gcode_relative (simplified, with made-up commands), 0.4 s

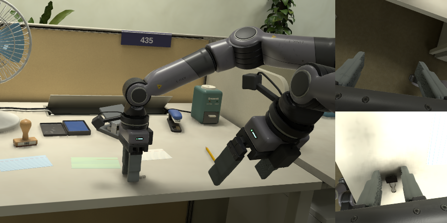R 475 -541 16, -1 1 -100, 1 -100 -1, 37. L 405 -163 184, 14 -53 -83, -98 -19 -4, 94. Camera 790 418 466, -37 -89 -27, -93 35 10

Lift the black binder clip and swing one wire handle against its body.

T1 G91 G1 X0.3 Y-0.1 Z-2.3 A0.0 B0.0 C0.0 S0.0
